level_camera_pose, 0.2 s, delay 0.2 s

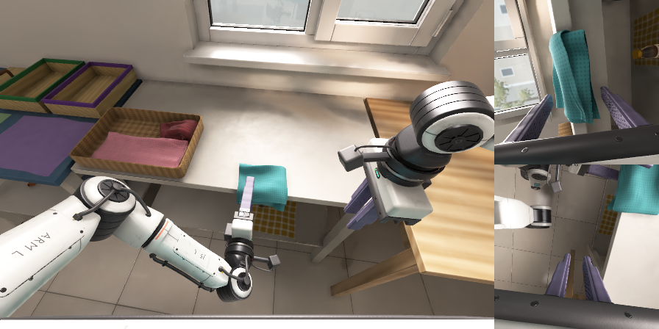R 220 407 180, 0 100 0, 11 0 99, 24. L 8 553 323, 14 18 97, -3 98 -18, 94. Base. Head 0 52. Camera 1298, 0 79 61, 100 0 0
R555602295500600500511500599024 L502638331514518597497598482094 B500500500 E500500

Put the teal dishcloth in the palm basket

L502635331514517597497598483094
